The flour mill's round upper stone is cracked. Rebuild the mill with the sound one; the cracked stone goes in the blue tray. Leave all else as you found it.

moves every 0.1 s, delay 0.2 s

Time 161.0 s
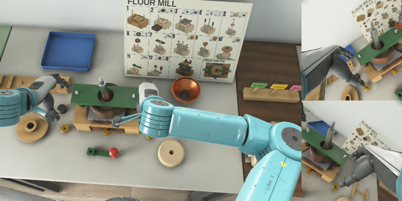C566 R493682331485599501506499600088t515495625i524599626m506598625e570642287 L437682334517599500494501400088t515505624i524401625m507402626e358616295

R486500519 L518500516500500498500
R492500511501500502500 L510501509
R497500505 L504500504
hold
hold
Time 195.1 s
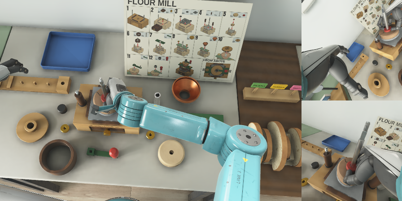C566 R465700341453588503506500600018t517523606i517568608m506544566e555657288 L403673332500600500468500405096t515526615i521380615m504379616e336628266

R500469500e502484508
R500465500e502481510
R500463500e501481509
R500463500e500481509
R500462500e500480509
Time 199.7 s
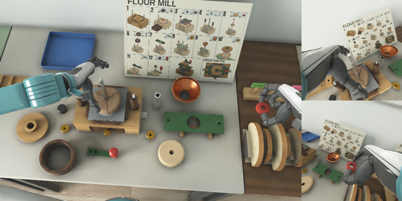C566 R575667319453588502507501600018t517523607i517568608m507545565e601614222 L465681341542591497493500400096t515526615i521381616m504380617e373651298

Lt502489506i501512507m502512507
Li501507504
Lt500496501
hold
Lt498499500
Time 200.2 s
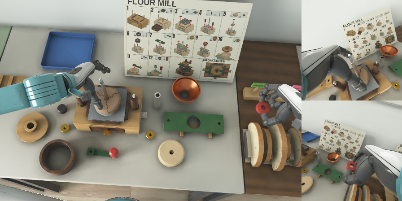C566 R575667319453588502507501600018t517523607i517568608m507545565e601614222 L465681341542591497493500400096t517513623i524394624m506393625e373651298

L500503500t499500500i500499500
L500508500
L500516500
L500522500500499500500
L500525501
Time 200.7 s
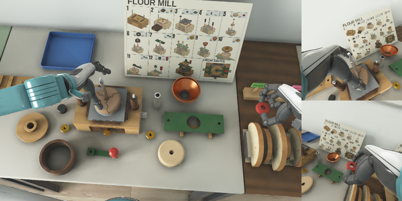C566 R575667319453588502507501600018t517523607i517568608m507545565e601614222 L465684341542591497493500400096t515512623i524394624m506394625e373652297

L500526500
L500526500
L500525500e500508495
L500521500t500490501i500508501m500505500
L499516500
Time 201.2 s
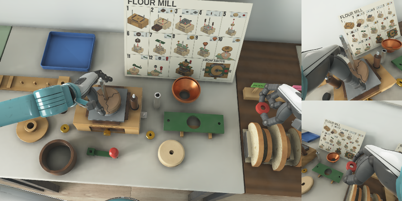C566 R575667319453588502507501600018t517523607i517568608m507545565e601614222 L465697341542591497494500400096t515512623i524394624m506394625e374658294

L500510500t500491501i500507501m500505500
L500504500t500498501i500505500m500505500
L500501501i500505500m500505500
Li500499500m500505500
Li500498500m500505500
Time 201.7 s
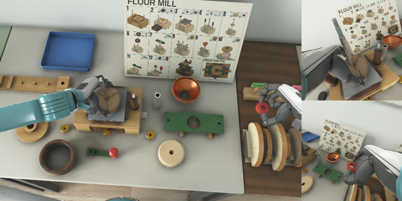C566 R575667319453588502507501600018t517523607i517568608m507545565e601614222 L465702341542591497494500400088t516505624i524404625m506401625e374660293

Lt499499500m500505500
Lt500495501i500503500m500502500
Lt500484502i499508501m500506500
Lt501473502i499513502m500511500
Lt501470501i499513501m500514499
Li499514501
Lm500514499
L500495500
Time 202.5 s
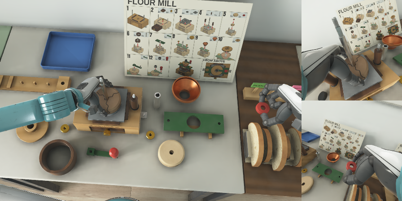C566 R575667319453588502507501600018t517523607i517568608m507545565e601614222 L465702341542591497494500400083t516503625i524405626m506405625e374660293

L500489500
L501478501
L500471500
L500465500
L500462500e499483510
L500462500e499481510
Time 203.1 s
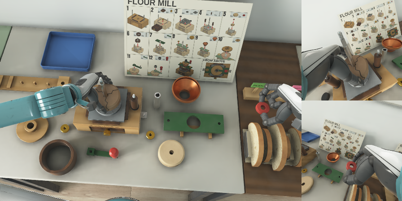C566 R575667319453588502507501600018t517523607i517568608m507545565e601614222 L465693341542591497494500400083t515503625i524405626m506405625e374656295

L500462500e500481510
L500462500e501482509
L500463500e502482509
L500463500e502482509
L500464499e503481509
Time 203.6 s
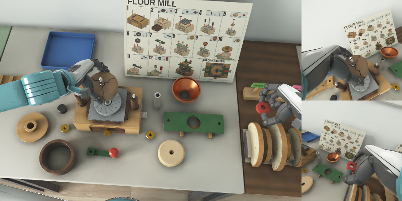C566 R575667319453588502507501600018t517523607i517568608m507545565e601614222 L465674341542591497494500400083t515503625i524405626m506405625e374646300

L500470500
L500478500
L500488500
hold
hold
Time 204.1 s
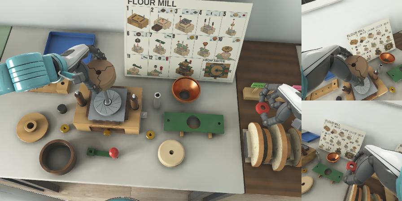C566 R575667319453588502507501600018t517523607i517568608m507545565e601614222 L465659341542591497494500400083t515503625i524405626m506405625e375640303

hold
L499492500
L499483500
L500471500
L500462499
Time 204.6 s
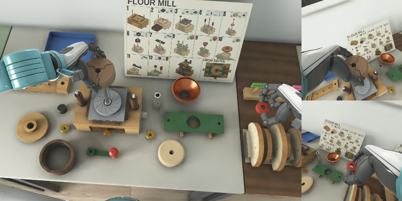C566 R575667319453588502507501600018t517523607i517568608m507545565e601614222 L465656341542591497494500400083t515503625i524405626m506405625e376638304

L500457499
L500458499
L500466500t503472501
L500477500
L500488500
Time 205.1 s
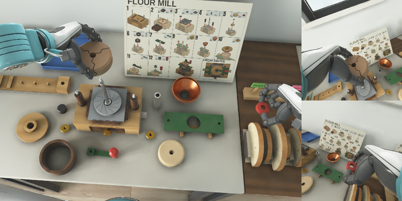C566 R575667319453588502507501600018t517523607i517568608m507545565e601614222 L465637341542591497494500400083t515503625i524405626m506405625e379628307

hold
hold
hold
B504500500
B516499500
B529498500
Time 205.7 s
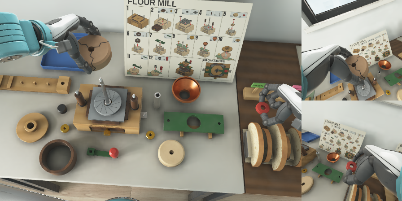C566 R575667319453588502507501600018t517523607i517568608m507545565e601614223 L465634341542591497494500400083t516503625i524405626m506405625e380626308

B534497500
L500501504500500500500 B527498500
hold
hold
hold
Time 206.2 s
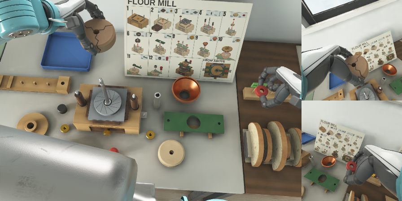C566 R577667334453588502507502600018t517523607i517568608m507545565e603614236 L467635356542591497494500400083t516503625i524405626m506405625e381626322

hold
hold
hold
hold
hold
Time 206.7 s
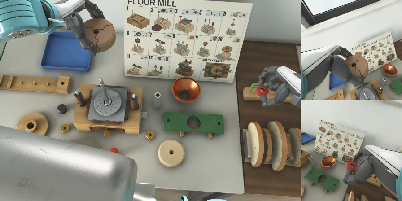C566 R576667332453588502507501600018t517523607i517568608m507545565e603614235 L467634355542591498494500400083t516503625i524405626m506405625e381626321

hold
L499500501
L496504503
L492510508500499500500
L486520515500498500500t501472500
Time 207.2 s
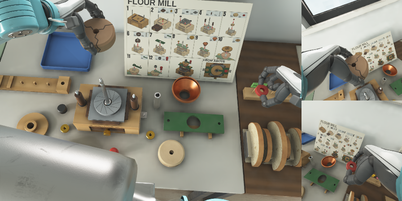C566 R576667332453588502507501600018t517523607i517568608m507545565e603614235 L467634354542591498494500400083t516503625i524405626m506405625e381627320

L482528522500497500500
L477534526500496500500
L475537528500496500500
L474539529500496500500
L474539529501496500500
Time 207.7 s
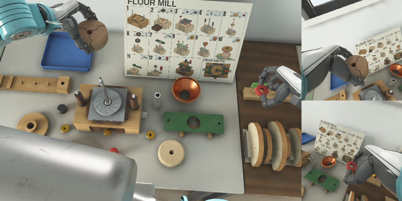C566 R576667332453588502507501600018t517523607i517568608m507545565e603614235 L458648364542591499499500400083t516503625i524405626m506405625e373636316

L474539529501495500500
L474539529500495499500e490513490
L474539529500496499500e493511491
L474539529501496500500e496511493
L474538529501496500500
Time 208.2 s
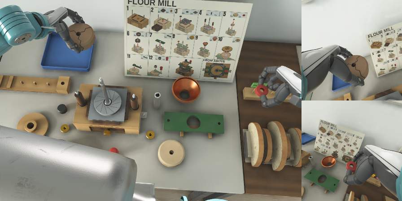C566 R576667332453588502507501600018t517523607i517568608m507545565e603614235 L444669380542591502506500400083t515503625i524405626m506405625e368644310

L475538529500495500500
L475538529500495500500
L475538529501496500500
L475539529501496500500
L476538528501496500500
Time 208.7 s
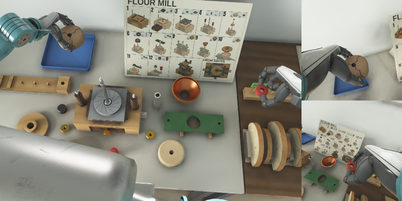C566 R576667332453588502507501600018t517523607i517568608m507545565e603614235 L430690395542591506514500401083t515503625i524405626m506405625e370650308

L480538524501496500500
L486535518
L493528510500498500500
L499519503
L501509500
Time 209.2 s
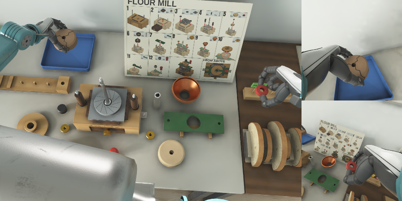C566 R576667332453588502507501600018t517523607i517568608m507545565e603614235 L419711407541591508519500402083t515503625i524405626m506405625e380655311

L501502500
hold
hold
hold
hold
hold
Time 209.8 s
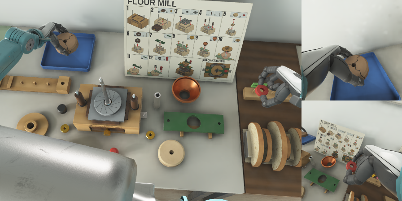C566 R576667332453588502507501600018t517523607i517568608m507545565e603614235 L419715407541591509520500402083t515503625i524405626m506405625e382656311

hold
hold
L500498500
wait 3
L500505499
L499512499
L499519498
L500520499500500500500
L500518500
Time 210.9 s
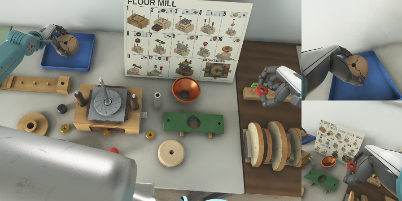C566 R576667332453588502507501600018t517523607i517568608m507545565e603614235 L419719407541591509520500402083t515503625i524405626m506405625e384657311

L501514500t501480501i499510501m500511500
L500507500t500493501i500503500m500504500
Lt500501500i500499500m500499500
Lt500501500i500499500
Lt500501500i500498500m500498500
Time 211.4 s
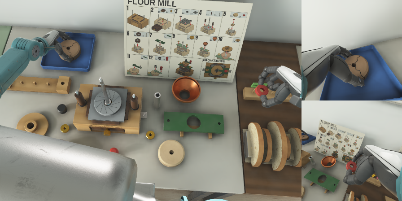C566 R576667332453588502507501600018t517523607i517568608m507545565e603614235 L419726407541591509520500402086t515505624i524403625m506404625e389659312

Lt500501500i500498500m500498500
Lt500504500i500494500m500493500
Lt500507498i500493499m500491500
Lt500505499i500494499
Lm501496500
hold
Rt501501499i500496498
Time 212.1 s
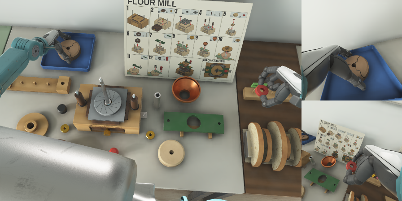C566 R576667332453588502507501600018t517523607i517568608m507545565e603614235 L419725407541591509520500402096t515512623i524396625m506394625e388659312

hold
hold
hold
L500493500
L500485500e488492501
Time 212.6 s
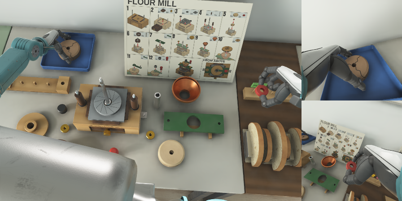C566 R576667332453588502507501600018t518523607i517568608m507545565e603614235 L419725407541591509520500402096t515512623i524395624m507394625e388659312

L500474500e482489501
L500468500
L500471500
L500480500
L500490500
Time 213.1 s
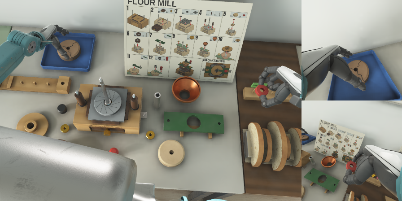C566 R576667332453588502507501600018t518523607i517568608m507545565e603614235 L419714407541591509520501402096t515512623i524395624m507394625e381655311

L500496500
hold
hold
B499500500
Rt498501499 B490500500
B476500500
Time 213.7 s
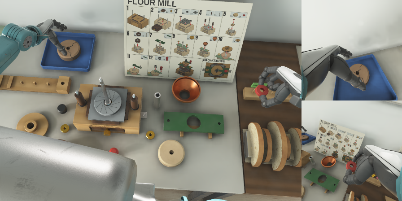C566 R576667332453588502507501600018t518523607i517568608m507545565e603614235 L419711407541591509520500402096t515512623i524395624m507394625e379654311

B466500500
B465499499
B475499499
hold
hold
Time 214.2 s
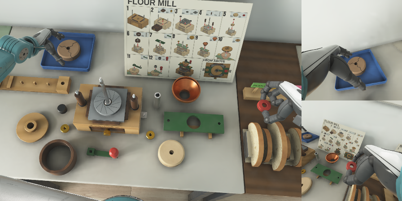C566 R576666316453588503507501600018t517523606i517568608m507545565e602614220 L418710392541591509520501402096t515512623i524395624m507394625e379654296

hold
hold
hold
hold
hold
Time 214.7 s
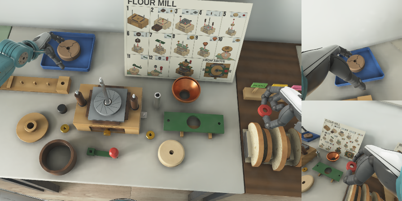C566 R576667316453588502507501600018t517523606i517568608m507545565e602614220 L419710392541591509520500402096t515512623i524395624m507394625e379654297

hold
hold
L505496497
L512491494500501500500
L521485490500502500500
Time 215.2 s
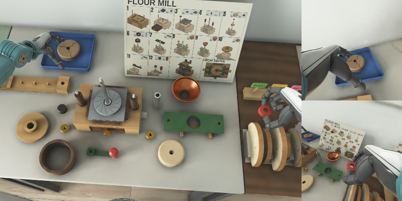C566 R576667316453588502507501600018t517523606i517568608m507545565e602614220 L419710392541591509520500402096t515512623i524395624m507394625e379654296

L529479486500502500500
L537474482500502500500
L541472480500503500500
L542471480500503500500
L542470480499503500500e508493507
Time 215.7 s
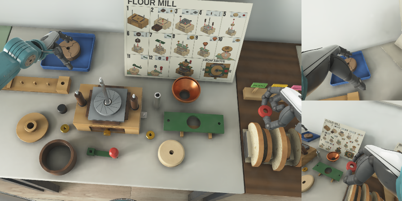C566 R576667316453588502507501600018t517523606i517568608m507545565e602614220 L433700385541591508517501401096t515512623i524395624m507394625e377653296

L542470480499503500500e511491509
L541471480499504500500e513492509
L542471480e517493509
L542470480500503500500e519491510
L542471479500504500500
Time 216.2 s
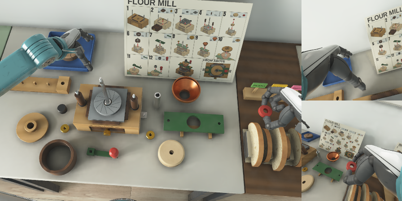C566 R576667316453588502507501600018t517523606i517568608m507545565e602614220 L455685375541591505511500401096t515512623i524395624m507394625e383650301

L542473479500504500500
L542479475500503500500
L542487470500503499500
L538500465499504500500
L534512463499504500500e518508498
